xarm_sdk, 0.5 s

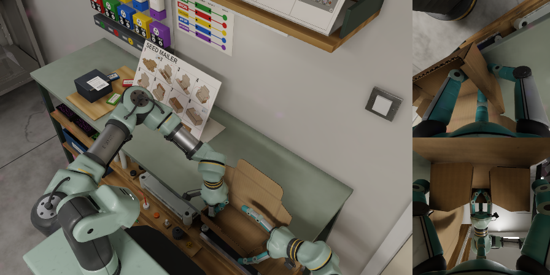R 466 -50 68, -2 90 -44, -87 20 45, 142, tips 0 -95 138, 83 48 139, -82 48 138. L 465 102 21, 0 -7 -100, 1 100 -7, 4, tips 0 20 143, 5 1 144, -5 1 144. Base. Camera -66 -347 1106, 51 47 -72, 68 -73 0
right.set_servo_cartesian([466.2, -50.4, 68.2, 134.0, 51.1, -142.1])
right.set_gripper_position(850)
right.move_thumb(0.0, -95.2, 138.2)
right.move_index(82.7, 47.9, 138.6)
right.move_middle(-82.0, 47.6, 138.5)
left.set_servo_cartesian([464.9, 101.8, 20.8, -175.9, 0.2, 179.5])
left.set_gripper_position(23)
left.move_thumb(0.0, 20.3, 142.9)
left.move_index(4.6, 1.1, 143.9)
left.move_middle(-4.7, 0.9, 144.1)
base.move(0.0, 0.0, 0.0)

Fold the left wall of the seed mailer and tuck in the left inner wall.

right.set_servo_cartesian([467.4, -42.5, 73.4, 134.0, 51.1, -142.2])
right.move_thumb(0.0, -96.0, 138.2)
right.move_index(82.6, 47.8, 138.7)
right.move_middle(-82.2, 47.7, 138.3)
left.set_servo_cartesian([463.3, 102.0, 21.5, -175.9, 0.2, 180.7])
left.set_gripper_position(168)
left.move_thumb(0.0, -1.4, 131.1)
left.move_index(-27.7, 16.3, 112.0)
left.move_middle(27.6, 16.3, 112.2)
